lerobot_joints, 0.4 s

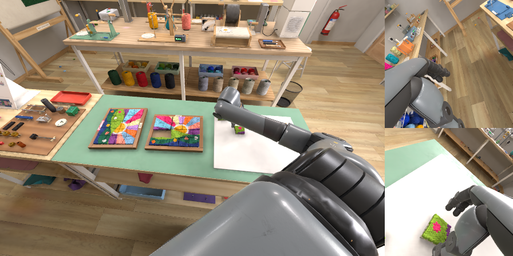R joints 1 60 -17 105 35 -115 142, 404 -516 53, 0 0 -100, -57 -82 0, 69, tips 17 4 124, 27 89 125, 6 89 125, -13 40 66. L joints -13 107 14 123 68 -89 102, 483 477 309, 0 1 -100, -39 -92 0, 96, tips 17 13 122, 29 -106 123, 6 -107 125, -18 -107 121. Torso joints 681. Base. Head -31 50. Camera 116 -40 631, 54 -33 -77, -52 -85 0
{"right_j1.pos": 1.2, "right_j2.pos": 59.8, "right_j3.pos": -16.6, "right_j4.pos": 104.7, "right_j5.pos": 35.2, "right_j6.pos": -115.1, "right_j7.pos": 142.4, "right_grip.pos": 72, "right_thumb_x.pos": 16.6, "right_thumb_y.pos": 3.7, "right_thumb_z.pos": 123.7, "right_index_x.pos": 27.4, "right_index_y.pos": 89.1, "right_index_z.pos": 124.8, "right_middle_x.pos": 5.6, "right_middle_y.pos": 88.9, "right_middle_z.pos": 124.7, "right_ring_x.pos": -13.1, "right_ring_y.pos": 40.5, "right_ring_z.pos": 66.4, "left_j1.pos": -13.4, "left_j2.pos": 106.7, "left_j3.pos": 14.1, "left_j4.pos": 122.8, "left_j5.pos": 67.8, "left_j6.pos": -88.9, "left_j7.pos": 102.0, "left_grip.pos": 100, "left_thumb_x.pos": 16.9, "left_thumb_y.pos": 12.7, "left_thumb_z.pos": 121.9, "left_index_x.pos": 29.1, "left_index_y.pos": -106.1, "left_index_z.pos": 123.5, "left_middle_x.pos": 5.6, "left_middle_y.pos": -107.0, "left_middle_z.pos": 124.6, "left_ring_x.pos": -17.9, "left_ring_y.pos": -106.5, "left_ring_z.pos": 121.2, "t1.pos": 681.3, "forward.pos": 0.0, "left.pos": 0.0, "turn_left.pos": 0.0, "pan.pos": -31.3, "tilt.pos": 50.4}

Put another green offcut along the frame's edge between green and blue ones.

{"right_j1.pos": 2.0, "right_j2.pos": 58.1, "right_j3.pos": -18.8, "right_j4.pos": 101.6, "right_j5.pos": 33.7, "right_j6.pos": -112.9, "right_j7.pos": 142.9, "right_grip.pos": 66, "right_thumb_x.pos": 16.7, "right_thumb_y.pos": 8.9, "right_thumb_z.pos": 123.7, "right_index_x.pos": 27.4, "right_index_y.pos": 87.1, "right_index_z.pos": 124.8, "right_middle_x.pos": 5.6, "right_middle_y.pos": 85.3, "right_middle_z.pos": 124.7, "right_ring_x.pos": -13.2, "right_ring_y.pos": 40.5, "right_ring_z.pos": 66.5, "left_j1.pos": -13.4, "left_j2.pos": 106.6, "left_j3.pos": 14.1, "left_j4.pos": 122.8, "left_j5.pos": 67.7, "left_j6.pos": -89.0, "left_j7.pos": 101.9, "left_grip.pos": 100, "left_thumb_x.pos": 16.9, "left_thumb_y.pos": 12.7, "left_thumb_z.pos": 121.9, "left_index_x.pos": 29.1, "left_index_y.pos": -106.1, "left_index_z.pos": 123.5, "left_middle_x.pos": 5.6, "left_middle_y.pos": -107.0, "left_middle_z.pos": 124.6, "left_ring_x.pos": -18.0, "left_ring_y.pos": -107.0, "left_ring_z.pos": 121.0, "t1.pos": 681.3, "forward.pos": 0.0, "left.pos": 0.0, "turn_left.pos": 0.0, "pan.pos": -31.2, "tilt.pos": 50.4}
